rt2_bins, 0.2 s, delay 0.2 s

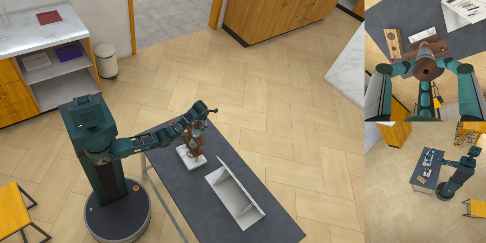R 69 588 390, 2 0 -100, 65 -76 1, 51, tips 0 -32 151, 30 17 152, -30 17 151. Base. Camera 784 -53 1640, -49 36 -79, 49 87 9

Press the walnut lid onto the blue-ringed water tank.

0 127 128 127 128 128 128 193 128 128 128 129 128 128 128 128 128 128 128 128
